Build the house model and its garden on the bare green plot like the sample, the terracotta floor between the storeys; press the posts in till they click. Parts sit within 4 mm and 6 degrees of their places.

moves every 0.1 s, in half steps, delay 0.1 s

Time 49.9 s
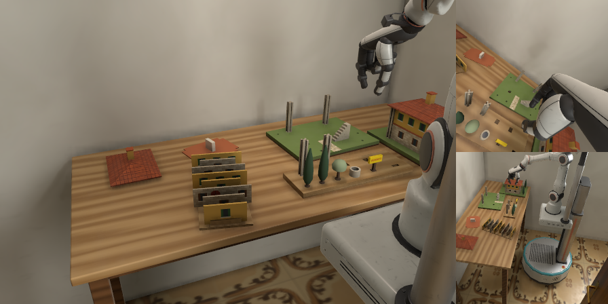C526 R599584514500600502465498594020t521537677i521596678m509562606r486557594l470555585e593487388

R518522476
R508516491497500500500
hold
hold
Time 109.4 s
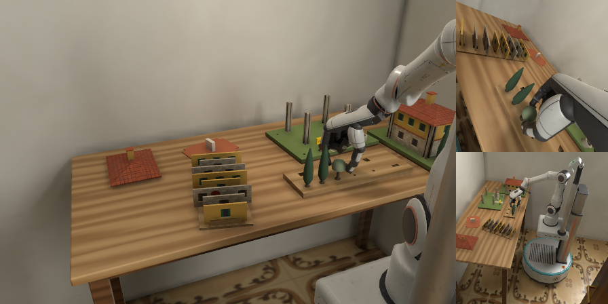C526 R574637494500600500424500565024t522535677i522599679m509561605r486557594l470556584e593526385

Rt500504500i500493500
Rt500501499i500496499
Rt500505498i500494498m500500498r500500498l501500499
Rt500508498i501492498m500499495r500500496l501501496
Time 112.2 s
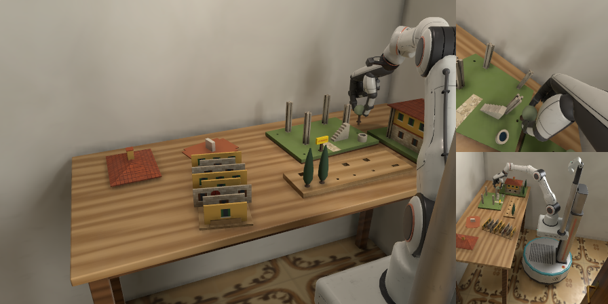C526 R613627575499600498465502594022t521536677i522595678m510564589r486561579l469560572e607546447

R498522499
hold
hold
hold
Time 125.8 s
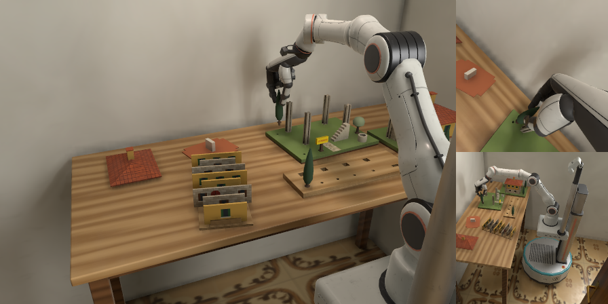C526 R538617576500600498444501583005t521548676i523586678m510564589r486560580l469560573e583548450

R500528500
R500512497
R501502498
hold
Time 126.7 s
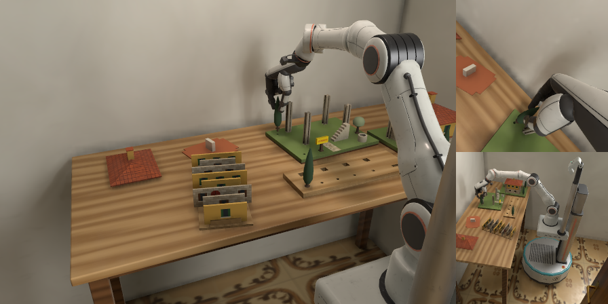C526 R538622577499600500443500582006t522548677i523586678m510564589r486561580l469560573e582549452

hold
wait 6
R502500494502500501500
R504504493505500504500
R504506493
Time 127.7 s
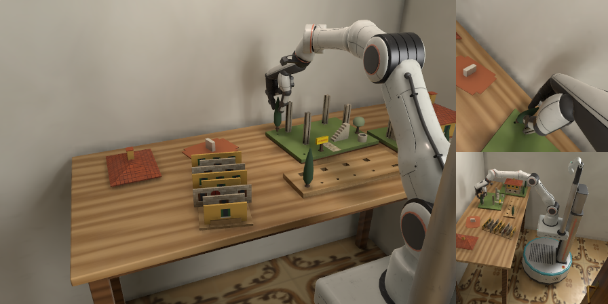C526 R538623577499600500443500582005t522548677i523586678m510564589r486561579l469560572e583549451

R504508495
R503510497
R501508498
R500506497
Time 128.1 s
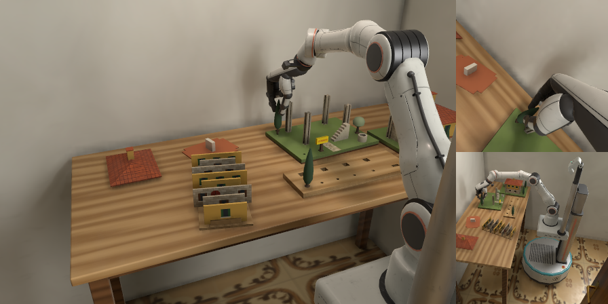C526 R538625576498600501443498582005t522548677i523586678m510564589r486561579l469560572e583547450

R500506497
hold
R501500498
hold
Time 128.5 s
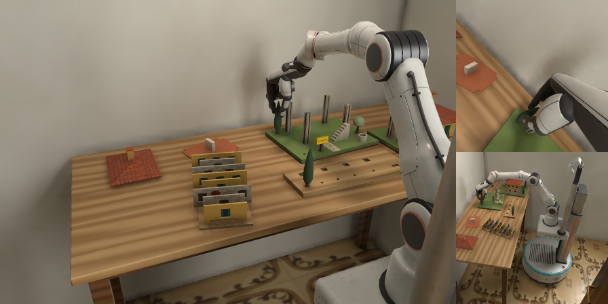C526 R538626576498600501443498582005t522548677i523586678m510564589r486561579l469560572e583548450

hold
R501502498
R500506497
R500508497
R501504498
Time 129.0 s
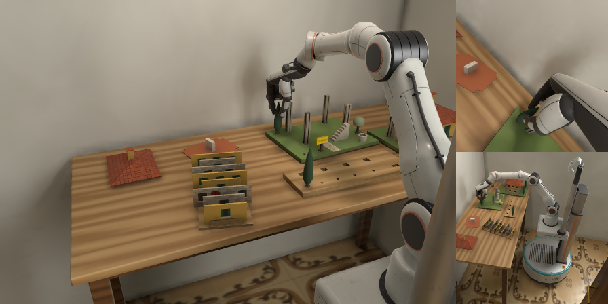C526 R538627576498600501443498582005t522548677i523586678m510564589r486561579l469560572e583548450

R501502498
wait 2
Rt500506498i500495499
Rt500502500i500498500
Rt500499500i500501500
Rt500498500i500501500
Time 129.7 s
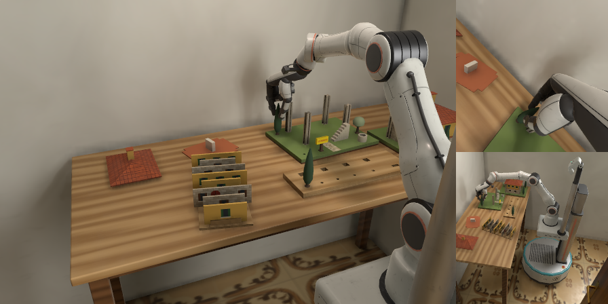C526 R538628576498600502443497582006t522548677i522587678m510564589r486561579l469560572e583548450

Rt500498500i500502500
Rt500498500i500502500
Rt500493500i500506500m500499502r500499502l500499502
Rt500491500i499508500m500500503l500500504
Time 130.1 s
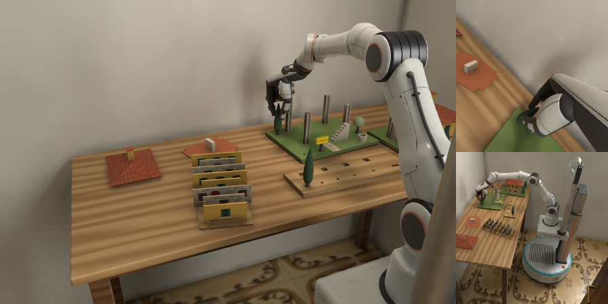C526 R538628576498600501443498582010t522545677i522589678m510564589r486561580l469560572e583548450

Ri499505500m499498510r500497508l500498505
Rm499499506r500498506l501497508
Ri500501500m499499510r500499504
Rm500500507r500500503l500500504
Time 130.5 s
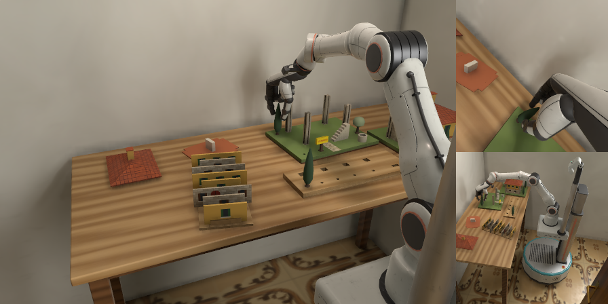C526 R538628576498600501443498582020t522537677i522596678m509562597r486558587l469556580e583548450

Rm500500507r500500503l501500503
hold
Rr500500503
Rr500500503
R501494498
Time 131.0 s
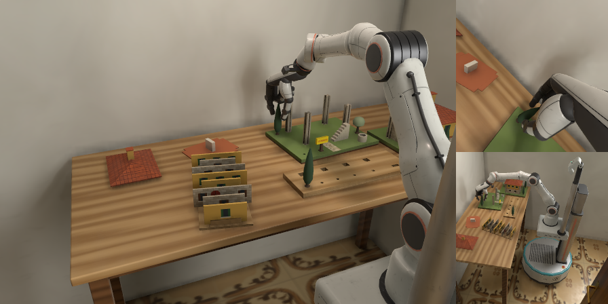C526 R538628576498600501443498582021t522537677i522597678m509561605r486558591l470556584e583548450

R501478498r500499502
R501460498
R502440491
R503428479500504500500
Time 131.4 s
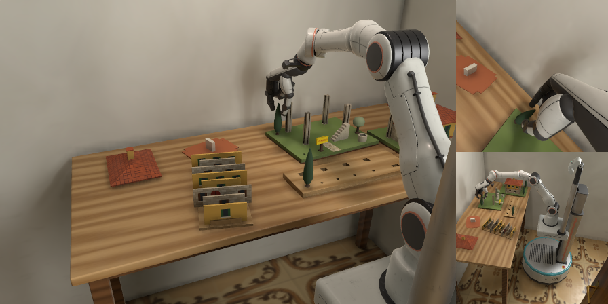C526 R538622576498600501443498582021t522537677i522597678m509561605r486557594l470556584e583547450

R508426451500508500500m500500501
R511438424498512499500
R511458409498514499500
R510476400498516499500
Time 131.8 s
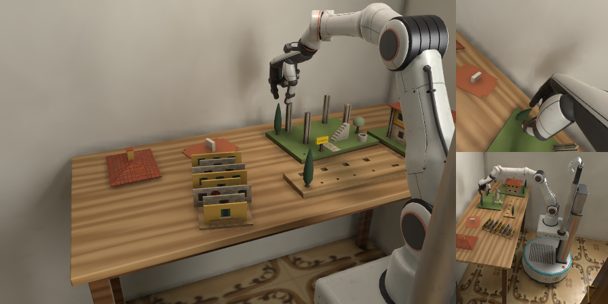C526 R540608564498600502449497586021t522537677i522597678m509561605r486557594l470556584e585539438

R513486397498516499500
R514490396497516497500
R513492394497516497500
R513492397497516497500
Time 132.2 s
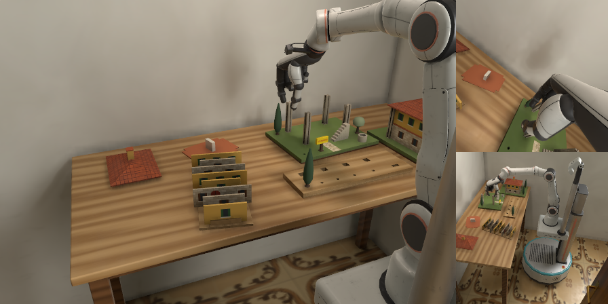C526 R543605541498600503461497592021t522537677i522597678m509561605r486557594l470556584e588529415

R513490397496516499500
R513490397496516499500
R512492396497516497500
R513492394497516497500
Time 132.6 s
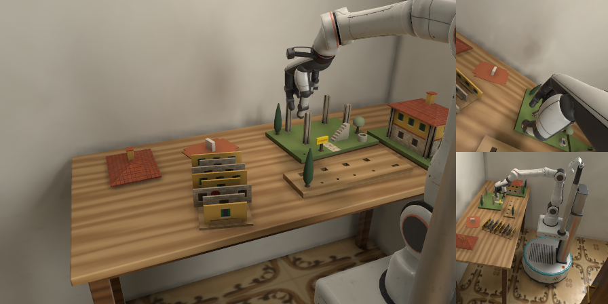C526 R545603519498600503473497596021t522537677i522597678m509561605r486557594l470556584e594525393

R514492396494516498500
R513496397494516498500
R512510404496516499500
R511524417496514499500
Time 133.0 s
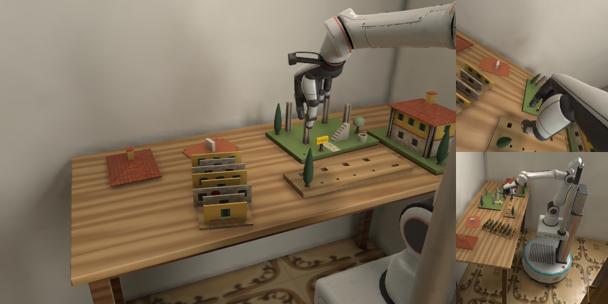C526 R548602497499600502485498599021t522537677i522597678m509561605r486557594l470556584e603528373

R508534446496508499500
R504538471496504499500
R502532486
R501522496
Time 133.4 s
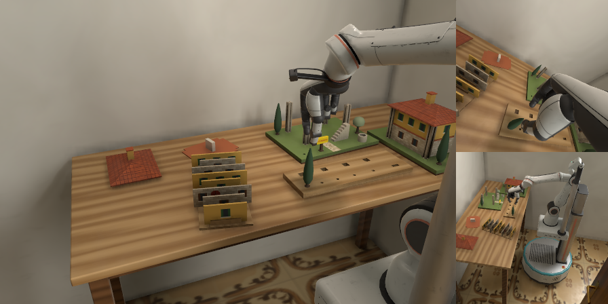C526 R550609486499600501491499600021t522537677i522597678m509561605r486557594l470556584e610531364

R500512500498500499500
R502508501
hold
R501500498
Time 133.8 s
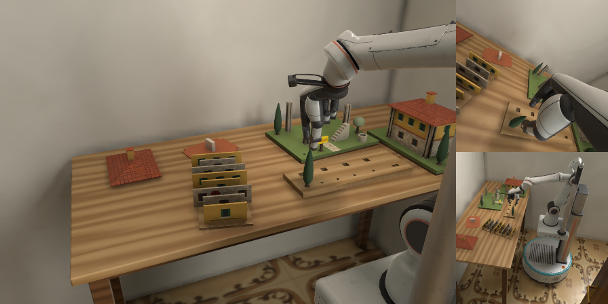C526 R550612486500600500491500600021t522537677i522597678m509561605r486557594l470556584e610531365

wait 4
R502500501
hold
R502500501
hold
hold
R500516500
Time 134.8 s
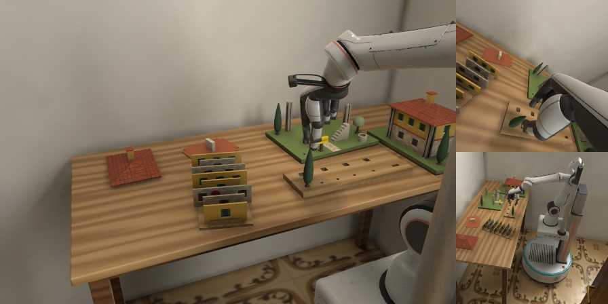C526 R550612486500600500491500600021t522537677i522597678m509561605r486557594l470556584e610531365

R498532499
R498540499
R500538500
R502540501
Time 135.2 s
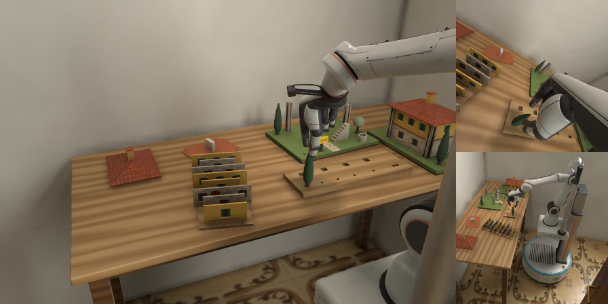C526 R549619486500600500491500600021t522537677i522597678m509561605r486557594l470556584e609531366

R502538501
R500532500
R501524498
R501514498
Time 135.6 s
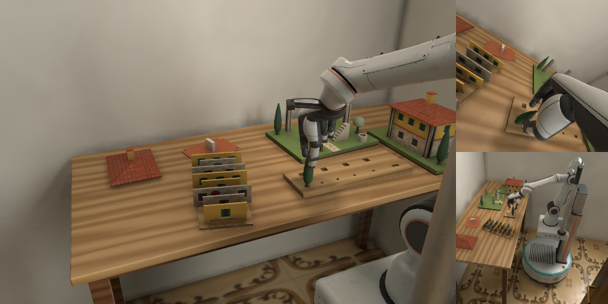C526 R549626486500600500491500600021t522537677i522597678m509561605r486557594l470556584e608530369

hold
hold
Rt500504500i500497500
Rt500506500i500495500
hold
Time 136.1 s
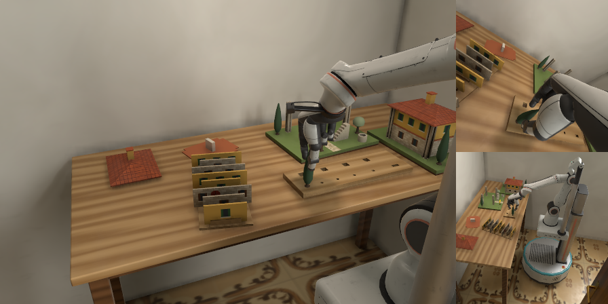C526 R549628486500600500491500600020t522537677i522597678m509561605r486557594l470556584e608530369

Rt500505500i500495500
Rt500505500i500495500
Rt500505500i500495500
Rt499505500i500494500
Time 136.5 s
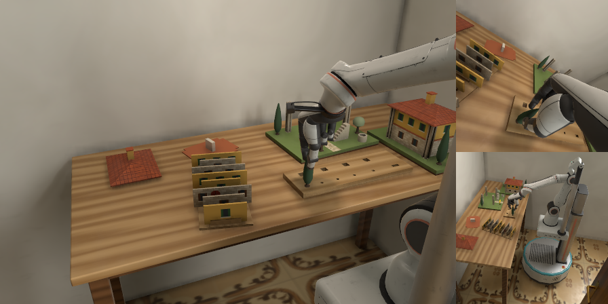C526 R549628486500600500491500600010t522544677i522591678m509561605r486557594l470556584e608530369

Rt499505500i500494500
Rt500501499i500498499
Rt501505498i501496498m500500499r500500499l500500499
Rt501508497i501493497m500499495r500500496l500500496
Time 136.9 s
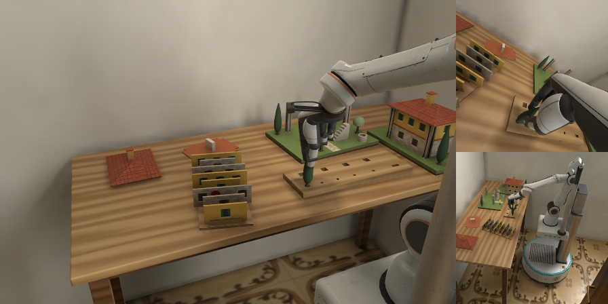C526 R549627486500600500491500600005t521547677i522587679m509561605r486557594l470556584e608530369

Rl501501496
R502496501m500500495r500500496l501501496
R500486500m500500495r500500496l501501497
R500476500r500500496l501501497
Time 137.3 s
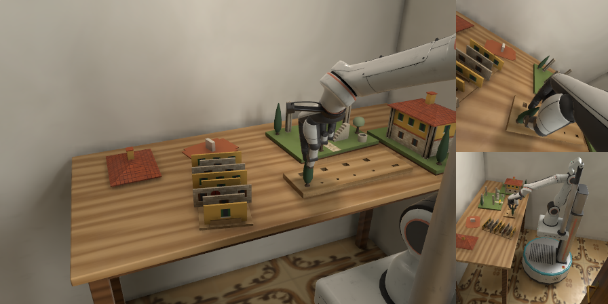C526 R549627486500600500491500600004t522548676i522586678m509561601r486557589l470557580e608530369

R502464501m500500496r500501496l500501497
R502456507m500500496r500501496l500501497
R505442525
R508436549m500500496r499501496l500501497
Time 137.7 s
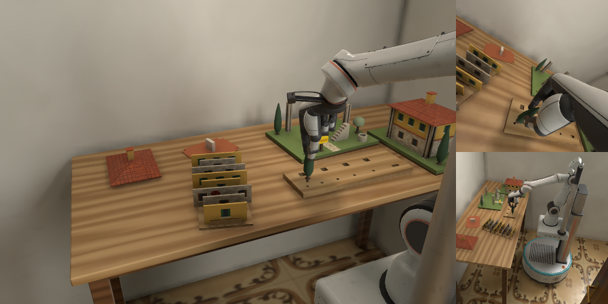C526 R549620486500600500491500600004t522548676i522586678m509561595r486557584l470558576e609530367

R511448573
R512468590m500501497r499502498l500501498
R514484600
R515494601m500502498r500502499l500500499
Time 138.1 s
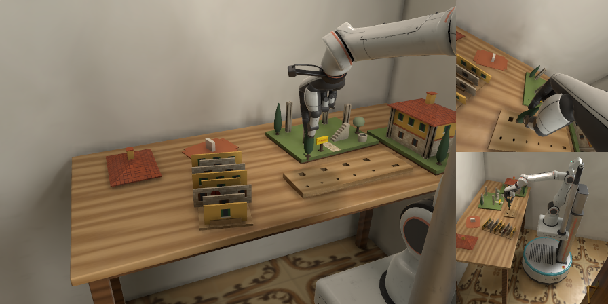C526 R551609501500600499491500600004t522548676i522586678m509562591r486558581l469559573e601527376

R517498600
R515502598
R515518593
R514536581
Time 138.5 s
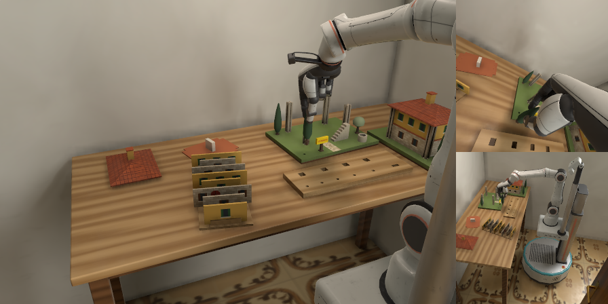C526 R554609523500600499491501600005t522548676i522586678m509564589r486560580l469559572e593525394

R509548553
R505550525
R500540506
R500526497
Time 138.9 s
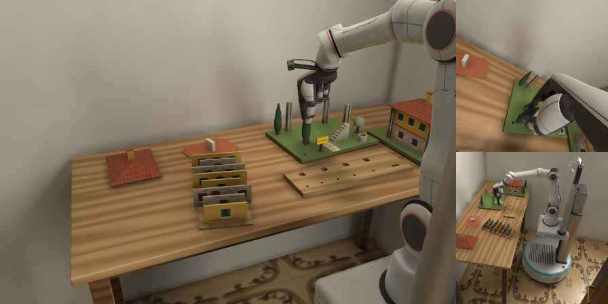C526 R556618536500600499491501600005t522548676i522586678m509564589r486560580l469559572e590527407

R500510497
hold
hold
hold
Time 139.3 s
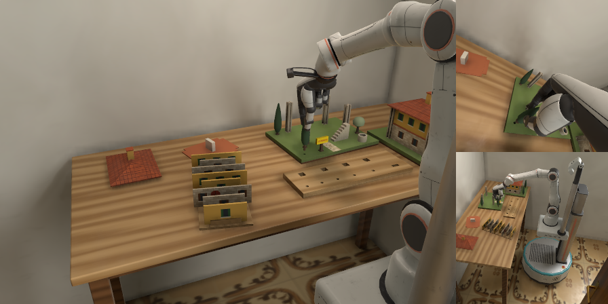C526 R556622536500600500491500600005t522548676i522586678m509564589r486560580l469559572e590527408

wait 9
R501500496503500500500
R501502493504500501500
R502504491504500501500
R502506494506500500500
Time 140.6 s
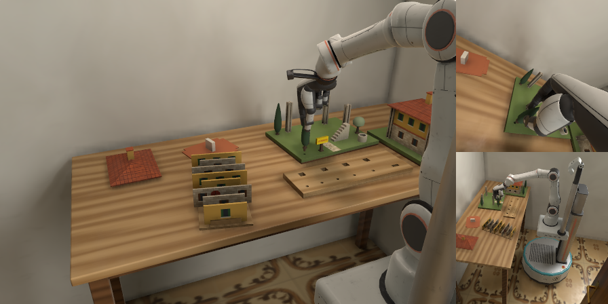C526 R556622535500600502491498600005t522548676i522586678m509564589r486560580l469559572e590527407

R501510496504500501500
R500510497
R501508498
R501506498
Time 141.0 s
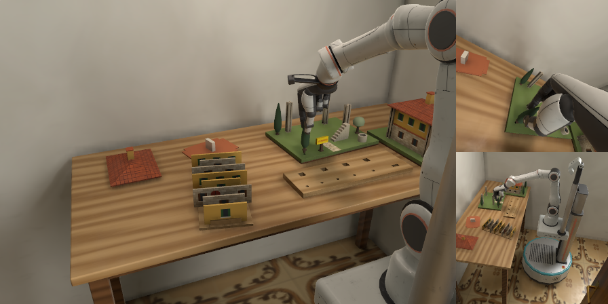C526 R556624535499600504491496600005t522548676i522586678m509564589r486560580l469559572e591526405

R501506498
R501506498
R501504498
hold
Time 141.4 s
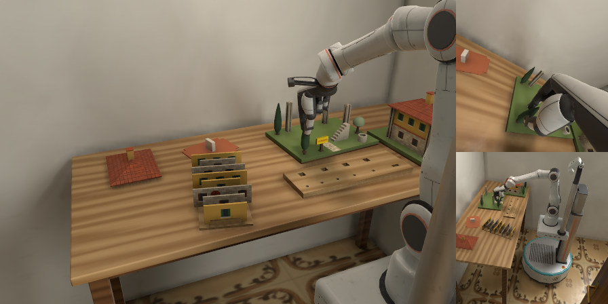C526 R556626535499600504491496600005t522548676i522586678m509564589r486560580l469559572e590527406

hold
hold
R501502498
R501506498
R501508498
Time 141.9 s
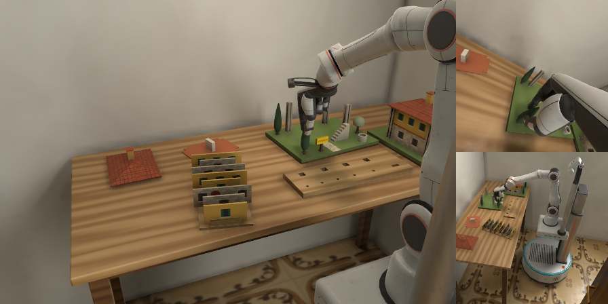C526 R556627535499600504491496600005t522548676i522586678m509564589r486560580l469559572e590527406

R501506498
hold
hold
Rt501505499i500495499r500501499
Rt500502500i500498500
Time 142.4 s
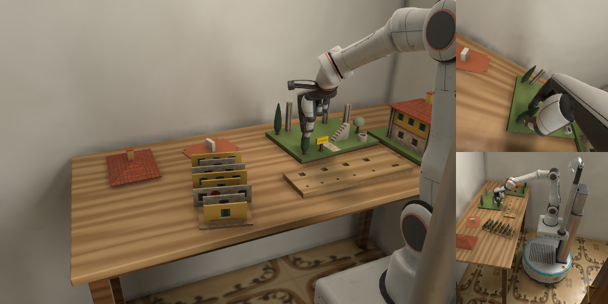C526 R556628535499600504491496600005t522548676i522586678m509564589r486560580l469559572e590527407

Rt500499500i500501500r500499500
Rt500499500i500501500r500499500
Rt500498500i500502500
Rt500498500i500502500
Rt500493500i500506500m500499503r500500502l500499502
Rt500492500i499507500m500500503r500499505
